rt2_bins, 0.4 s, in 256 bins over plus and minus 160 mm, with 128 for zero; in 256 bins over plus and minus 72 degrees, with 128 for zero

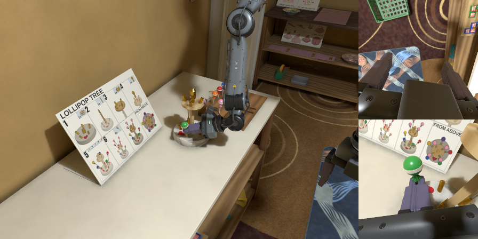R 421 -337 81, 54 -76 -36, -65 -65 39, 3. L 535 285 309, 0 0 -100, 0 -100 0, 94. Base. Camera 1113 354 814, -56 -60 -57, -73 68 1

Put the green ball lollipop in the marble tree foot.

0 128 128 128 128 128 128 221 128 128 128 128 128 128 0 128 128 128
